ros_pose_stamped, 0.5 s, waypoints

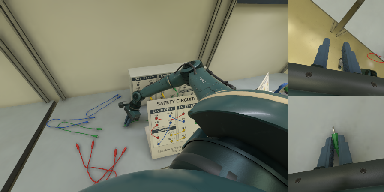R 468 -233 18, 4 48 -87, 99 -11 -1, 11. L 325 417 367, 46 1 -89, 1 -100 0, 25. Base. Head -41 40. Camera 94 -56 585, 58 -50 -64, -65 -76 0
right_pose: {position: {x: 0.4676, y: -0.2326, z: 0.0185}, orientation: {x: -0.723, y: -0.644, z: -0.182, w: 0.171}}
right_gripper: {position: 0.0106}
left_pose: {position: {x: 0.3253, y: 0.4167, z: 0.3674}, orientation: {x: -0.971, y: -0.005, z: -0.238, w: 0.002}}
left_gripper: {position: 0.0246}
base: {forward: 0.0000, left: 0.0000, turn_left: 0.000}
head: {pan: -0.712, tilt: 0.699}

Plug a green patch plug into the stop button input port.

right_pose: {position: {x: 0.4590, y: -0.2677, z: 0.1038}, orientation: {x: -0.739, y: -0.624, z: -0.186, w: 0.170}}
right_gripper: {position: 0.0001}
left_pose: {position: {x: 0.3252, y: 0.4168, z: 0.3675}, orientation: {x: -0.971, y: -0.005, z: -0.238, w: 0.002}}
